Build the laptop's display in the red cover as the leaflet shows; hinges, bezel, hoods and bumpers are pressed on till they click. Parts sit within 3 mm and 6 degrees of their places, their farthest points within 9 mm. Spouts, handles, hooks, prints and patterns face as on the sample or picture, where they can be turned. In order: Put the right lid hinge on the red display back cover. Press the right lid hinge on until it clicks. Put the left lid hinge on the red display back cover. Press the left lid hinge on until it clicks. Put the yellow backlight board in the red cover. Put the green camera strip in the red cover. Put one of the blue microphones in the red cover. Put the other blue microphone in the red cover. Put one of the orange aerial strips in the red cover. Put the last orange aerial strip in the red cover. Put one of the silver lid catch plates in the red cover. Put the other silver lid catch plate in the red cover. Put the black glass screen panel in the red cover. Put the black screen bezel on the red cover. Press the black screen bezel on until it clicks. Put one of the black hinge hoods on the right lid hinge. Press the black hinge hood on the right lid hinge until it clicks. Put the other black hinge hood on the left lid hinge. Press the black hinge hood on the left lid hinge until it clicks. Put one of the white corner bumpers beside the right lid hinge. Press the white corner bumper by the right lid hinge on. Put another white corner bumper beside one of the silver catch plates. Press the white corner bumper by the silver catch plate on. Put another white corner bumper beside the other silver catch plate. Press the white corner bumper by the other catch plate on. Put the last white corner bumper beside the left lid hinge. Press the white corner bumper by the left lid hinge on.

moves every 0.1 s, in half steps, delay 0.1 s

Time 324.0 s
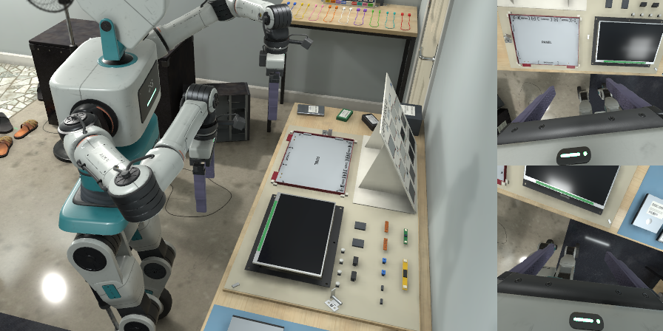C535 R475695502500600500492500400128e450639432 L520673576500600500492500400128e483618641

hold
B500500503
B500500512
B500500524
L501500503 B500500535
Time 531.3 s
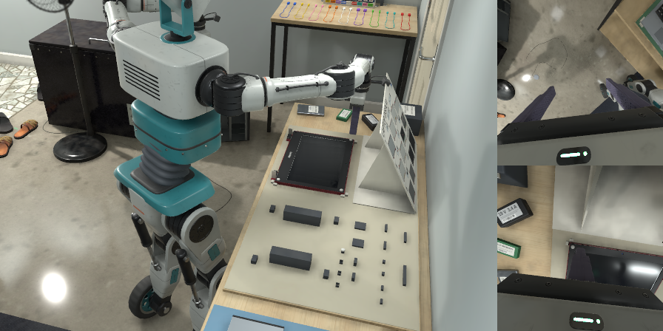C535 R596731634501600500474500403008e565650570 L452714730500600500557500418128e380640707

R472500395e510486389
R472502395e500492390
R472500395e492498392
R472500395e484500397
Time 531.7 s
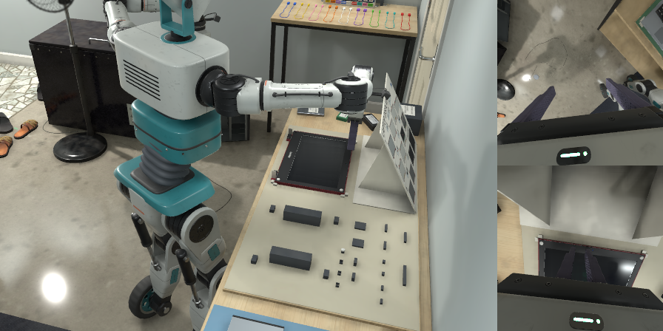C535 R591731611501600501474501403025e567646544 L452714730500600500557500418128e380640707

R472502395e476502399
R472502395
R474500396
R474500396
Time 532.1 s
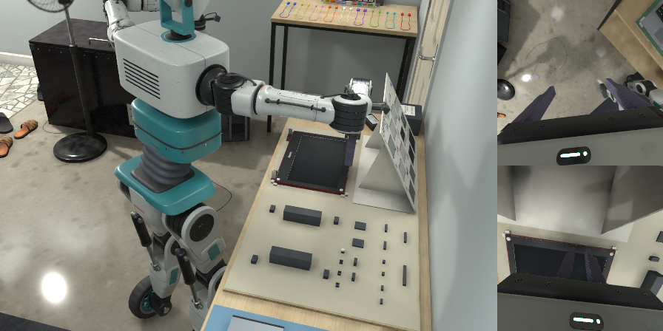C535 R585731587501600501474501403025e562646520 L452714730500600500557500418128e380639707

R474500396
R473500398
R473500398e429522421
R474502396e422526426
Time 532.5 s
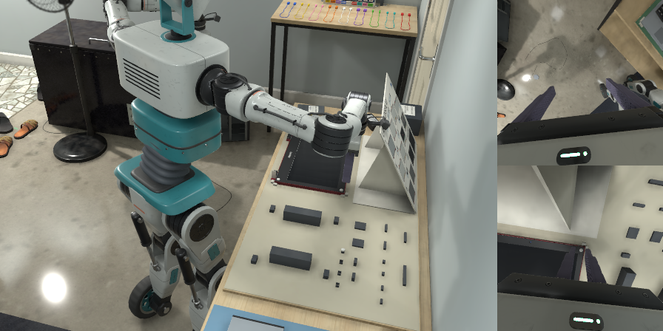C535 R579731564501600501474501403025e549649499 L452714730500600500557500418128e380639707

R474502396e416526432
R474500396e411520438
R474500396e411518450
R475500397e408514455
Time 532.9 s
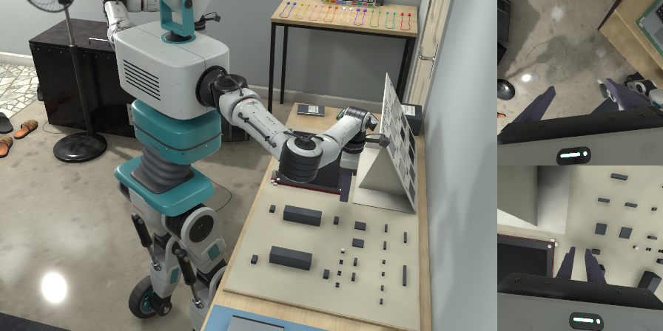C535 R573731541500600501474501403025e530655482 L452714730500600500557500418128e380640707

R479500394e411514466
R480502393e414508473
R484502397e427500482
R488508399e440502489
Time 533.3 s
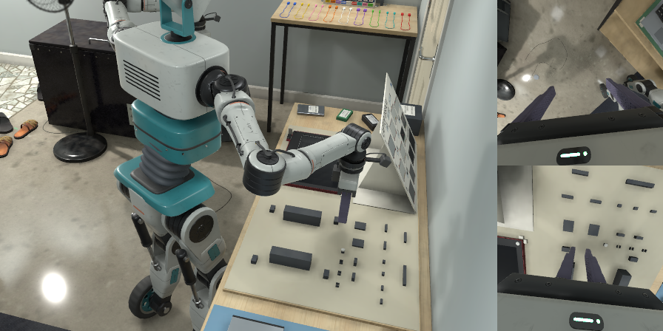C535 R569731517500600501474501403025e510657474 L452714730500600500557500418128e380640707

R492516408e451502493
R499526440e480502498
R507532472e502504501
R509524491
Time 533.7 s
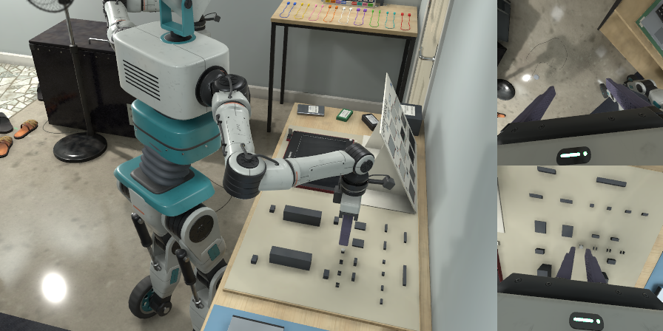C535 R568735501500600501474501403025e499658472 L452714730500600500557500418128e380640707

R505514498
R503508499
hold
hold
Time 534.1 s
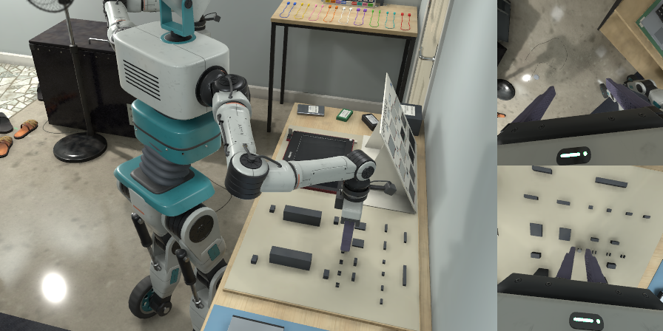C535 R569738500500600500474501403025e500658472 L452714730500600500557500418128e380640707

hold
R499512502
R499524502
R500524500
R500518500
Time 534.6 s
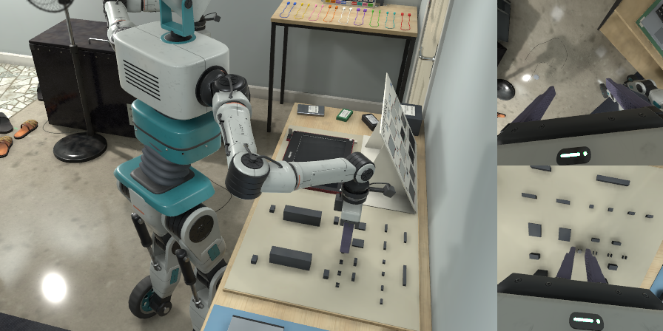C535 R569741501500600500474500403025e501659472 L452714730500600500557500418128e380640707

R502510501500502500500
hold
R500500500
R500500500500500500483
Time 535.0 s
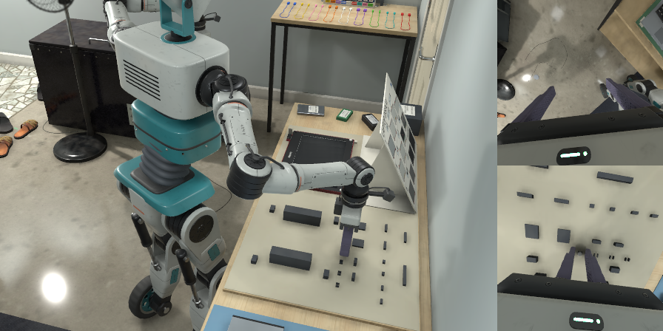C535 R569743501500600500473500404025e502659472 L452714730500600500557500418128e380640707

hold
hold
hold
hold
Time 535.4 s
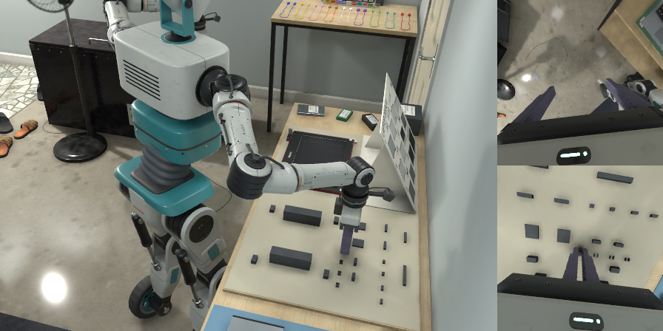C535 R569743501500600500473500404010e502659472 L452714730500600500557500418128e380640707

hold
R500480500e496502500
R498460503e496498500
R495446520e500494500
R494442543e511492501
